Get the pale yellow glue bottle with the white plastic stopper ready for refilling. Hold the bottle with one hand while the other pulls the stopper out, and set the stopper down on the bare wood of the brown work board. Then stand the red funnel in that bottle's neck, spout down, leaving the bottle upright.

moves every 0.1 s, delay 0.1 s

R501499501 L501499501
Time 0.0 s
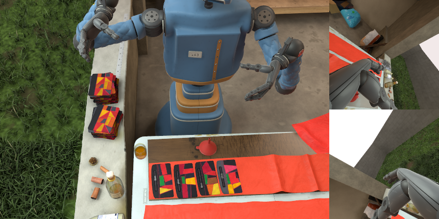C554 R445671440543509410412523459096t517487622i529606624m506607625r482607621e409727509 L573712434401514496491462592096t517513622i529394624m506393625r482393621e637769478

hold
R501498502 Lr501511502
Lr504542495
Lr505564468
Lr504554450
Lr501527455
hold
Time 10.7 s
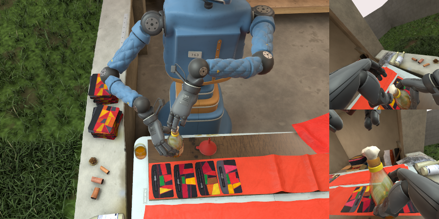C554 R508784409575565488484500401061t517507624i527583625m506586624r484582621e431773500 L508743409490599500541505591046t517485623i526422625m506422624r487460567e594716461

L500520500t500498500i500502500r500500499e502501499
L499515502t500493499i500503499m500503499
L500511502t500502500i500500499m500501500r500500501e500501500
L501506501i500499500r500500501
Lm500499501
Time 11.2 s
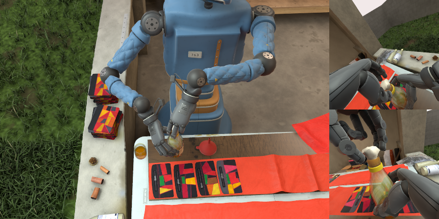C554 R508783409575565488484500401061t517507624i527583625m506586624r484582621e431773500 L507751409489599500541505591040t517481623i526425624m506425624r487460567e595716461

L501499502
Lt500498500i500502500m500502500
Lt500495500i500505500m500505500
Lm500505500
Lt500496500i500505500m500505500
Lt500496500i500505500m500505500
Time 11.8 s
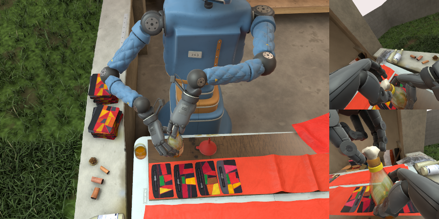C554 R508784409575565488485500401061t517507624i527583625m506586624r484582621e431773500 L507752409489599500541505591033t517478623i526428625m506428625r487460567e595716461

Li500505500m500505500
Lt500497500i500505500m500505500
Lt500497500i500501500m500505500
Lt500499500i500499500m500505500
Lt500501500m500505500
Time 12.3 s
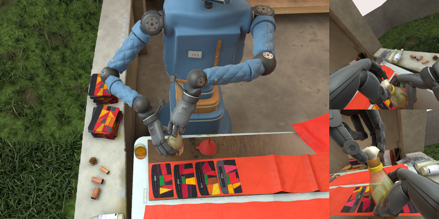C554 R508784409575565488484500401061t517507624i527582625m506586624r484582621e431773500 L507752409489599500541505591025t517475624i525432625m506436625r487460567e595716461

Lt500493499i500505499m500503499r500500499
Lt502478494i499512497m500509496r500500497
Lt503471491i499515496m500512494
Lr500500497
Lt502473491i499515496m500513494r500500497
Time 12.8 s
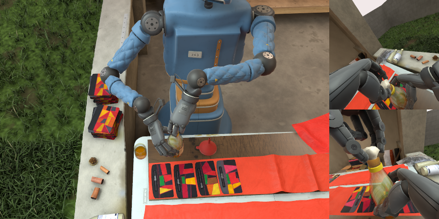C554 R508784409575565488484500401061t517507624i527582625m506586624r484582621e431773500 L507752409489599500541505591021t517473623i525433625m506437625r487460564e595716461

Lt503470488i499517495m500515493r500500497
Lt504466486i498519494m500517492r500500497
Lt504464484i498520493m500518491r500500497
hold
Li498521493r500499497
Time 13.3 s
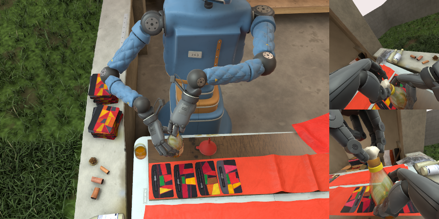C554 R508784409575565488484500401061t517507624i527582625m506586624r484582621e431773500 L507752409489599500541505591020t517472623i525433625m506438625r487460560e595716461

L501498501500500500500
hold
L501497502r500499499
L501494502
L501490502e497491501
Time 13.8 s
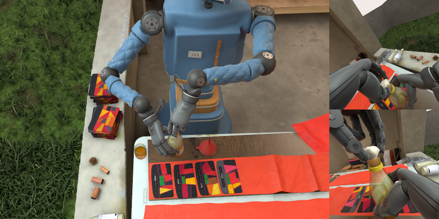C554 R508783409575565488484500401061t517507624i527582625m506586624r484582620e431773500 L507751409489599500540504591020t517472623i525433625m506437625r487458557e595716461

L501486502500500500500e497486502
L501482501e497485503
L502481501e496485503
L502481501e497484504
L502482501e497487504
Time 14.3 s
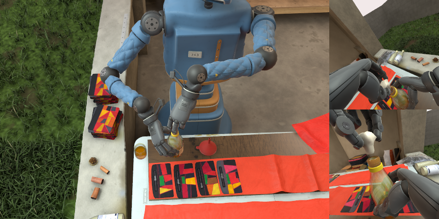C554 R508784409575565488484500401061t517507624i527582625m506586624r484582620e431773500 L507744409489599500540504591020t516472623i525434625m506437625r487458557e595707463

L501482501
L501489502
L501496502
hold
hold
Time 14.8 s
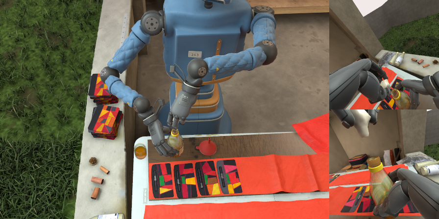C554 R508784409575565488485500401061t517507624i527582625m506586624r484582620e431773500 L507738409489599500540504591020t516472623i525434625m506437625r487458557e594704463

hold
hold
Lt507465485r500499499
L501498502
hold
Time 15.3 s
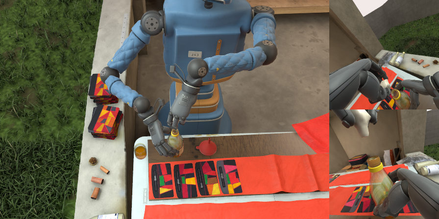C554 R508784409575565488485500401061t517507624i527582625m506586624r484582620e431773500 L507738409489599500540504591020t516472623i525434625m506437625r486457556e594704463

hold
L501499502
Rt502530497i500485498m500490498r499497500
L508501500500499500500
L520506497500498500500
L533511493500498500500
L543516491500497500500
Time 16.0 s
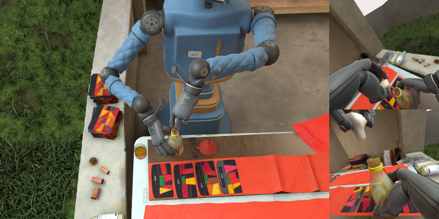C554 R508784409575565488485500401061t517507624i527582625m506585624r484582621e431773500 L513741407489599500539504592020t517472623i525434625m506438625r486457556e601706462

L547520494500496500500e540510496
Ri500485499r499497500 L546524499500496500500e542510499
Ri500485499r499497500 L543528505500497500500e541514501
Ri500485498r499497500 L539533510500498500500e539517503
Ri500484498r499497500 L537535514500498500500
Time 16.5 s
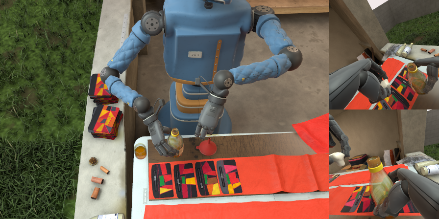C554 R508784409575565488485500401061t517507624i527583625m506586624r484583621e431773500 L537755406489599499533505594020t517472623i525434625m506438625r486457556e625713462

Ri500484498r499497500 L536535516500497500500
Ri500485498r499497500 L536535517
Ri500485498r499497500 L535535517500498499500
Ri500485498r499497500 L535536516500498499500e530517512
Ri500485498r499497500 L535536516500498500500e529517514
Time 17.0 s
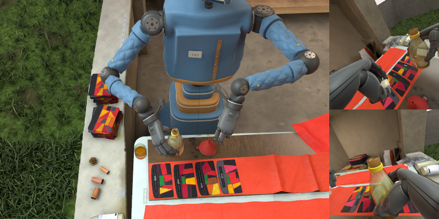C554 R508784409575565488485500401061t516507624i527582625m506586624r484583621e431773500 L557775414490599498529505596020t517472623i525434625m506438625r486457556e645723467

Ri500485498r499497500 L535535516500498500500e528519516
Ri500485499r499497500 L535535517501498500500e527520518
Ri500485499r499497500 L532538517501498500500e524521518
Ri500485499r499497500 L526541518500498499500e518522516
Ri500484498m500489498r499497500 L518539517t503481494i499511497m500510496e511522512
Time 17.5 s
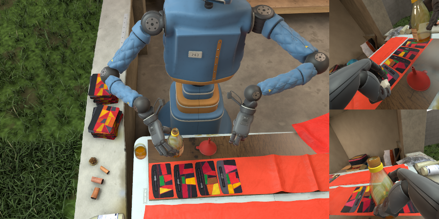C554 R508784409575565488485500401061t516507624i527583625m506586624r484583621e431773500 L575797422490599498525505597020t517472623i525434625m506438625r486457556e659735477

Rt503530497i500484498r499497500 L510535515t499500500i500501500m500501500e505520508
Ri500484498r499497500 L505526510t500501500i500499500m500499500e501514504
Ri500485498r499497500 L501515505t500501500i500498500m500498500
Ri500485498r499497500 L500508501i500498500
Ri500485498r499497500 L500505501
